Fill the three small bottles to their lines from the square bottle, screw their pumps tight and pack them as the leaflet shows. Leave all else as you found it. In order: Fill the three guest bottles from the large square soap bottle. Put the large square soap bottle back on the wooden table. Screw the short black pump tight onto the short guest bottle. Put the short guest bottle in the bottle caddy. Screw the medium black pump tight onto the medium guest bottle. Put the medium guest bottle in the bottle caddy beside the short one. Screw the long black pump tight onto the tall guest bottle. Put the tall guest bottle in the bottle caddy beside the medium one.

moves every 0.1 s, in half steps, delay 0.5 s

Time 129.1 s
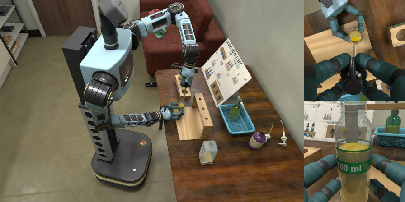C548 R544770473591504541541500409035t519474630i519526631m481526631r481474631e435729420 L546713473501600500522500598004t519508630i519489630m481489630r481510630e532648548

hold
hold
hold
hold
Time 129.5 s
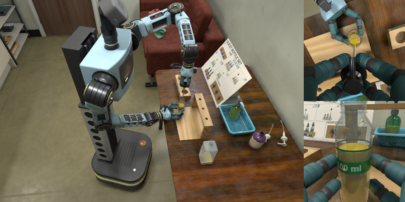C548 R544770473591505541541500409035t519474630i519526631m481526631r481474631e435729420 L546714473500600500522500598004t519508630i519489630m481489630r481510630e532648548

hold
L498510498
L498522498
L498546498t499488495i501521490m501520490
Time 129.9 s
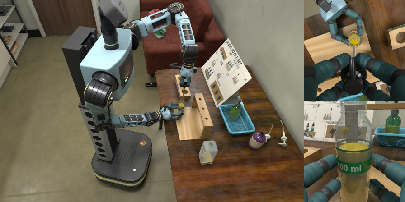C548 R544770473591505541541500409035t519474630i519526631m481526631r481474631e435729420 L546714473500600500522500598004t519508630i519489630m481489630r481510630e532648547

L496566497500498500500
L496584499
L496592499500496500500
L496592499
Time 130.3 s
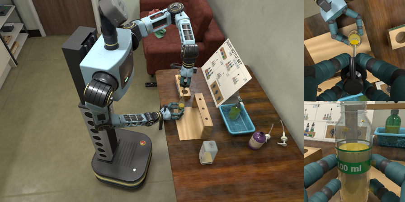C548 R544770473591505541541500409035t519474630i519526631m481526631r481474631e435729420 L546714473500600500522500598004t519508630i519489630m481489630r481510630e532649547

L498586498
Rt500515496i500477493m500476492r500524492 L498570500498498498500e506526491
Re502500498 L498554500e506518491
L496540499i501520489m501520490r501481490
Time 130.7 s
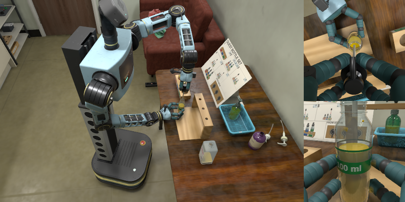C548 R544770473591505541541500409035t519474630i519526631m481526631r481474631e435729420 L546726473500600500521500598004t519509630i519489630m481489630r481510630e534654546

L496532499
L498526500500500500500
L498518500
L498512500500504500500i501520490m501520490r501482491
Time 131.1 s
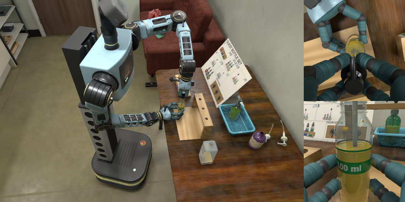C548 R544770473591505541541500409035t519474630i519526631m481526631r481474631e435730420 L546739473500600500520500598004t519509630i519489630m481489630r481510630e535659544

L498512500500514500500i501521489m501520490r501482491
L498510500500544500500i501521489m501520490r501483492
L498510500500580500500t499488494i500520490r500482491
L500508500500610500500
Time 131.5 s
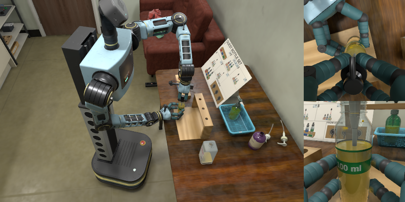C548 R544770473591504541541500409035t519474630i519526631m481526631r481474631e435729420 L546744473500600500519500598004t519508630i519489630m481489630r481510629e535661543

L498500500500628500500e500494498
L496498499500636500500
L496498497500640500500
L498498498500640500500
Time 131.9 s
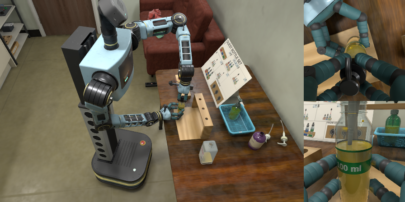C548 R544770473591504541541500409035t519474630i519526631m481526631r481474631e435729420 L546746473500600500533500595003t519508630i519489630m481489630r481510630e536662543

L498498498500640498500e501490496
Re502500500 L498498500500640498500
L496498499500642498500
L498498498500642498500
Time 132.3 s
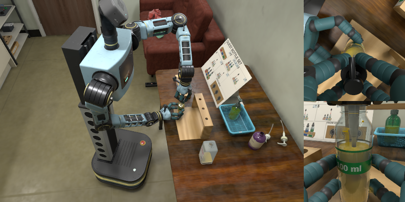C548 R544770473591504541541500409035t519474630i519526631m481526631r481474631e435730420 L546746473500600500587500550003t520508630i519489630m481490630r481510630e536661543

L498500498500640500500
L498498500500640500500
L498498500500640500500
L498498500500640498500
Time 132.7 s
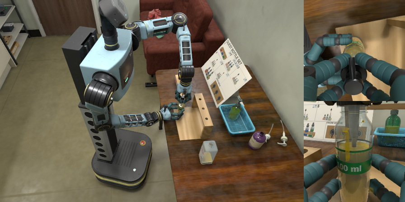C548 R544770473591504541541500409035t519474630i519526631m481526631r481474631e435730420 L546746473500600500596500473003t520508630i519489630m481490630r481510630e536659542

L498498498500640498500e501494496
L496498497500640498500
L496498497500642500500
L498498500500642500500e501492496
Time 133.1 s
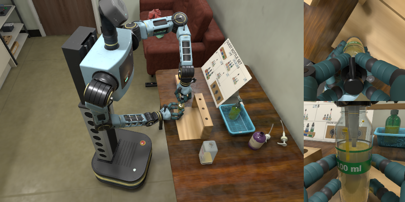C548 R544770473591504541541500409035t519474630i519526631m481526631r481474631e435729420 L546746473500600500547500412003t520508630i519489630m481490630r481510630e536659542

L498498500500640500500
L498498500500640500500
L498498498500640500500
L498498498500640500500
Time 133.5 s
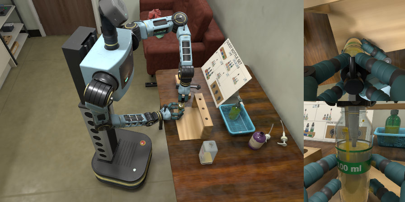C548 R544770473591504541541500409035t519474630i519526631m481526631r481474631e435730420 L546746473500600500469500405003t520508630i519489630m481490630r481510630e536659541

L498498498500640500500
L498498500500640500500e501494496
L498498500500642500500
L498498500500642500500
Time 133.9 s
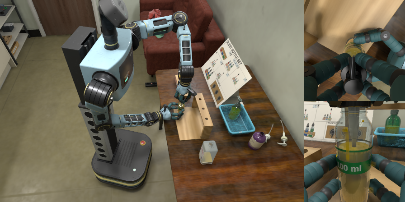C548 R544770473591504541541500409035t519474630i519526631m481526631r481474631e435729420 L546747473500600500410500456003t520508630i519489630m481490630r481510630e536658541

L496498497500636500500
L496498497500614500500
L496498497500586500500
L498496500500552500500
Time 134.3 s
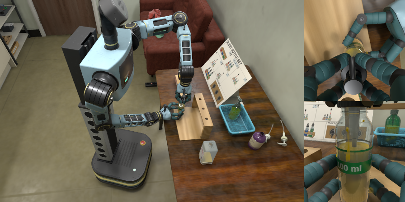C548 R544770473591504541541500409035t519474630i519526631m481526631r481474631e435729420 L546747473500600500406500534003t520508630i519489630m481490630r481510630e536657541

hold
hold
hold
hold
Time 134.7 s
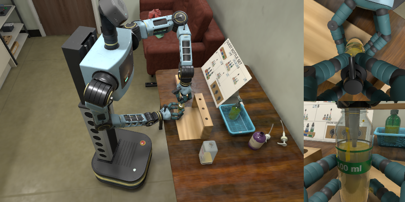C548 R544770473591504541541500409035t519474630i519526631m481526631r481474631e435729420 L546747473500600500452500588003t520508630i519489630m481490630r481510630e536657541

hold
Rt500517495i500474491m500474491r500527490 L496498497
Rt500526490i500462481m500462481r500539480 Lt499492496i500515493m500515493r500486493
Rt500530487i500457476m500457476r500544475 L496496497t499503499i500502498m500502498r500499498
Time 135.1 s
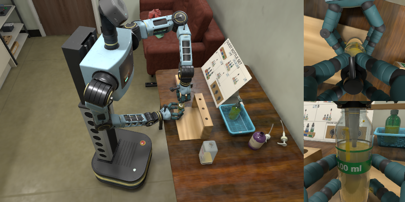C548 R544770473591504541541500409035t519474630i519526631m481526631r481474631e435729420 L546747473500600499467501595003t520508630i519489630m481490630r481510630e536657541

Ri500456476r500544475 Lt499512501i500492501m500491501r500510501
Rm500456475 Lt499513501i500489501m500488501r500511501
Rr500544475 L498496500t499512501i500488501m500488501r500511501
Lt500506501i500493501r500507501
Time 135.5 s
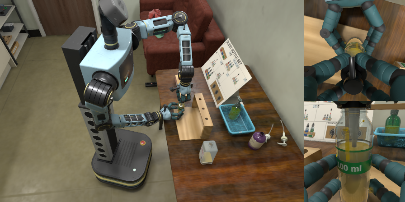C548 R544770473591504541541500409035t519474630i519526631m481525631r481474631e435729420 L546747473500600499467500594003t520508630i519489630m481490630r481510630e536657541

Lt500501500i500498500m500497500r500503500
L498498500m500501500r500500501
L498484500m500501500r500499500
L498468500500498500500
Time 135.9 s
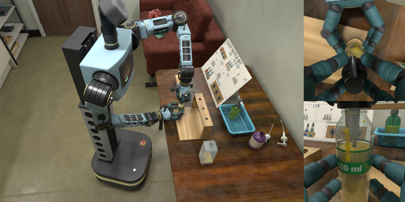C548 R544770473591504541541500409034t519475630i519525631m481525631r481475631e435729420 L546746473500600499467501594022t519520631i519482631m481482631r481518631e536657541

L498450498500476500500e495474505
L498442498502448500500e493466507
L498450498502412500500e493470505
L498468498500384500500e495482503
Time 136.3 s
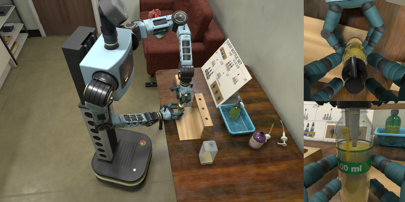C548 R544770473591505541541500409034t519475630i519525631m481525631r481475631e435729420 L546746473500600499467500594029t519523631i519477631m481477631r481523631e536657541

L498482500500366500500e498490502
L498492500500360500500e500496500
L498498500500358500500e500496498
L498500500500356500500
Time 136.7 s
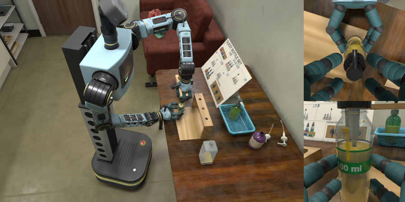C548 R544770473591505541541500409034t519475630i519525631m481525631r481475631e435729420 L546738473500600500452500588029t519522631i519478631m481478631r481522631e535652542

L498500500500356500500
L498498498500356500500
L498498498500356500500e501496496
L498498498500356500500
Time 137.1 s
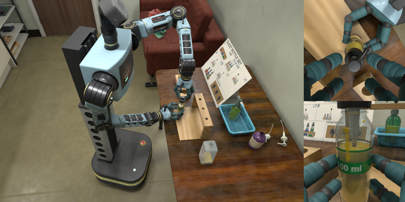C548 R544770473591505541541500409034t519475630i519525631m481525631r481475631e435729420 L546735473500600500405500531029t519522631i519478631m481478631r481522631e535651543

L498498500500356500500
L498498500500356498500e498490498
L496500499500356498500
L496500499500356500500
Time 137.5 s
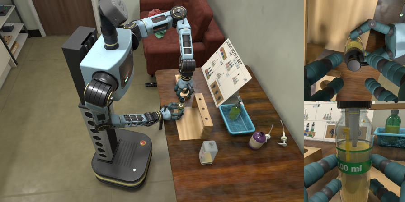C548 R544770473591505541541500409034t519475630i519525631m481525631r481475631e435729420 L546736473500600500412500452029t519522631i519478631m481478631r481522631e535651542

L496500499500356500500
L498498500500356500500e501492496
L498498498500356500500
L498498498500356500500
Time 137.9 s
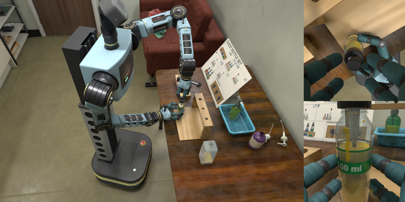C548 R544770473591505541541500409034t519475630i519525631m481525631r481475631e435730420 L546735473500600500476500403029t519522631i519478631m481478631r481522631e534650542

L498500498500356500500
L498500500500358500500e499490494
L498500500500378500500
L498498500500404500500
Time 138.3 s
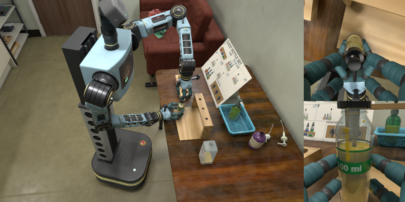C548 R544770473591505541541500409034t519475630i519525631m481525631r481475631e435729420 L546736473500600500555500416029t519522631i519478631m481478631r481522631e534649542

L498498498500440500500
hold
hold
hold
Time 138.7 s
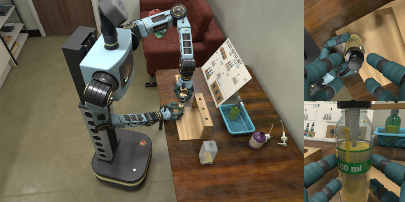C548 R544770473591505541541500409034t519475630i519525631m481525631r481475631e435730420 L546736473500600500598500483029t519522631i519478631m481478631r481522631e534648541

hold
hold
hold
hold
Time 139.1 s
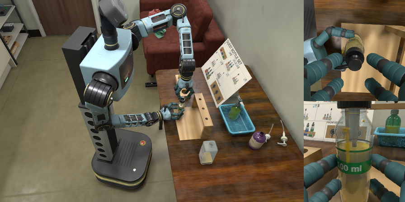C548 R544770473591505541541500409034t519475630i519525631m481525631r481475631e435730420 L546736473500600500599500517029t519522631i519478631m481478631r481522631e534647541

hold
hold
hold
hold
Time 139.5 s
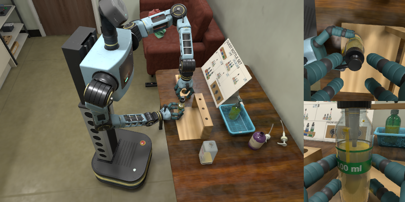C548 R544770473591505541541500409034t519475630i519525631m481525631r481475631e435730420 L546736473500600500599500517029t519522631i519478631m481478631r481522631e534647541

hold
L496506499500490500500
L496518499500482500500
L498534500500482500500
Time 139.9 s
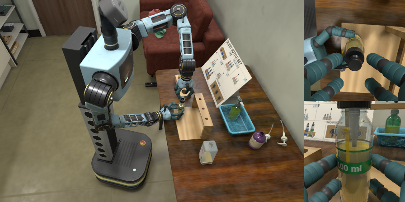C548 R544770473591505541541500409034t519475630i519525631m481525631r481475631e435730420 L546736473500600500599500517029t519522631i519478631m481478631r481522631e534647541

L498546500500486500500t500495500i500505500m500505500r500495500
L498548500
L498542500t500495500i500505500m500505500r500495500
L498530500t500495500i500505500m500505500r500495500
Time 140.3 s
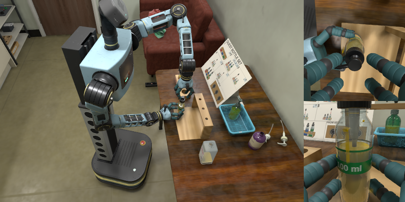C548 R544770473591505541541500409034t519475630i519525631m481525631r481475631e435730420 L546736473500600500598500519029t519522631i519478631m481478631r481522631e534648541

L498516500t500495500i500505500m500505500r500495500
Lt500495500i500505500m500505500r500495500
Lt500501500i500505500m500505500r500495500
L498500500500502500500i500502500m500501500r500501500
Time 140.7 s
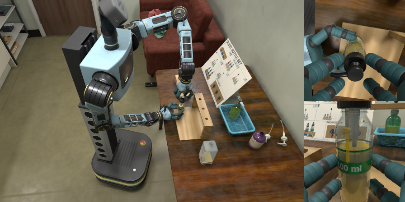C548 R544770473591505541541500409034t519475630i519525631m481525631r481475631e435730420 L546743473499600500596501527021t519518631i519481631m481481631r481518631e536651539

L498502500500512500500t500494498i500508497m500508497r500492497
L498502500500542500500t500488496i500513494m500514494r500485493
L498502500500576498500t500487495i500514493m500515493r500483492
L498500500500606498500t500490496i500514493r500485493e501498496
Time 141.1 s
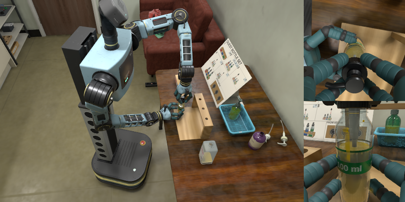C548 R544770473591504541541500409034t519475630i519525631m481525631r481475631e435730420 L546746473500600500596500527012t519514631i519486631m481486631r481514631e536652538

L496500499500624498500i500515493m500514493r500485493
L496498499502634500500t499490496i500517492m500516492r500483492
L498498498502636500500t499489495i500519491m500518491r500481491
L498498498500638500500t499488494i500520490m500518490r500480490
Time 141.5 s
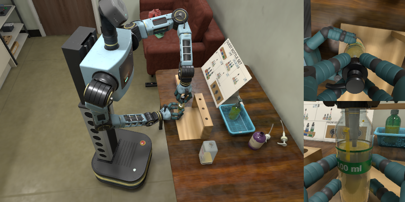C548 R544770473591505541541500409034t519475630i519525631m481525631r481475631e435730420 L546747473500600500599501514007t519512630i519488631m481489631r481512630e536653538

L498498500500638500500m500519491r500480490e500498500
L498498500500638500500t499488495r500480490
L498498500500638500500
L498498498500638500500
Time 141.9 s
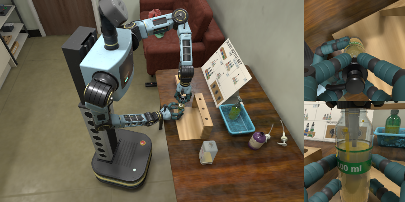C548 R544770473591505541541500409034t519475630i519525631m481525631r481475631e435730420 L546747473500600500585500448005t519510630i519489630m481490630r481511630e536653538

L498498500500638500500e500500500
L498500500500638500500
L496500499500638500500
L496498499500638500500e500500500
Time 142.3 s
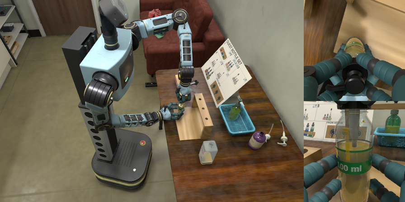C548 R544770473591504541541500409034t519475630i519525631m481525631r481475631e435729420 L546747473500600500523500403004t519510629i519489630m481491630r481511630e536653538

L496498499500638500500
L498498500500636500500
L498500498500630500500e500498500
L498498498500614500500
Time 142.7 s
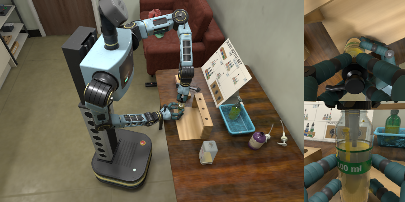C548 R544770473591504541541500409034t519475630i519525631m481525631r481475631e435729420 L546747473500600500447500415004t520510630i519489630m481491630r481511630e536653538

L498498498500594500500
L500498500500578500500
L500498500500570500500t499491496i500517492m500515492r500483492
L500498500500566500500t499489495i500519491m500517491r500481491
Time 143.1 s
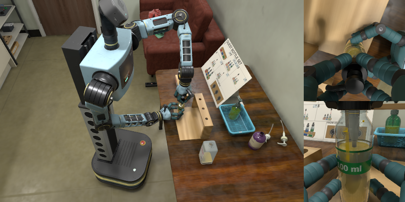C548 R544770473591504541541500409034t519475630i519525631m481525631r481475631e435729420 L546747473500600500403500477004t520509630i519489630m481491630r481511630e536653538

L500498500500564500500i500520490m500517491r500480490
L498498500500552500500
L498498500500538500500
L498498500502522500500e501494494
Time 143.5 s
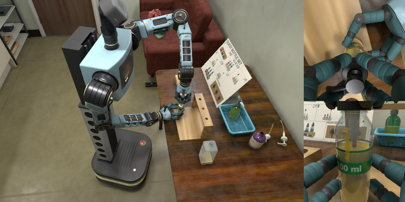C548 R544770473591504541541500409034t519475630i519525631m481525631r481475631e435729420 L546747473500600500405500530004t520509629i519489630m481492629r481510630e536653538

L498498500502512500500
hold
hold
hold
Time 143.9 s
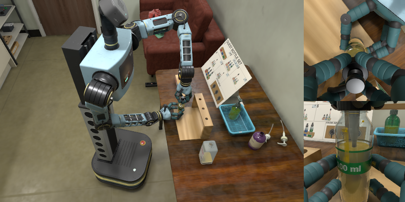C548 R545770473592504540540500408034t519475630i519525631m481525631r481475631e435729420 L546747473500600499420500559003t521508629i519489630m481494629r481510630e536654539

hold
hold
hold
L498498500500512498500
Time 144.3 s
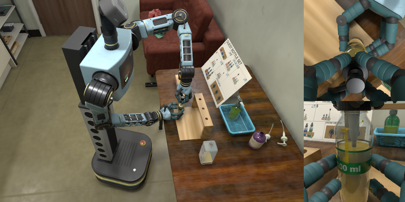C548 R545770473592504540540500408034t519475630i519525631m481525631r481474631e435729421 L546747473500600499423500564003t521508629i519489630m481494629r481509630e536653538

L498498500500520498500
L498498500502532500500
L498498500502540500500
L498498500502538500500
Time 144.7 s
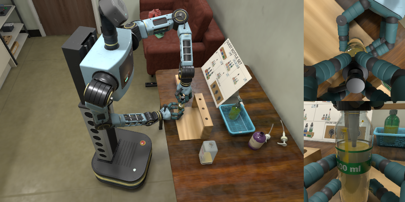C548 R544770473592504540540500408034t519475630i519525631m481525631r481474631e435729421 L546747473500600499423500564003t521508629i519489630m481494629r481509630e536653538

L496498499502532498500
hold
hold
hold
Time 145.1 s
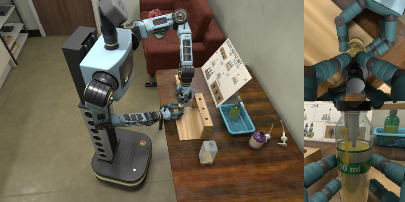C548 R545770473592504540540500408034t519474630i519524630m481524630r481474631e435729421 L546747473500600499432500574004t522508629i519488630m481496628r481507629e536653539

hold
hold
Lt496489495i500523489r500483491
Lt497489495
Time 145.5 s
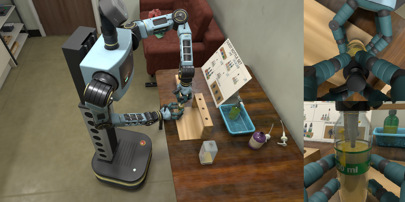C548 R545770473592504539539500408034t519474631i519524630m481523630r481473632e435729421 L546747473500600499441501581004t523508629i519488631m481498627r481506629e536653539

L500500502502504498500t497493496i500518491m500507496r500488494
L500500502502500498500t497505500i500503497m500492501r500503499
R496500499500494500500 L500500500502494498500t497517502i500488500m500477504r500518502
L498500500504488499500t496521502i500485500m500474504r500522502
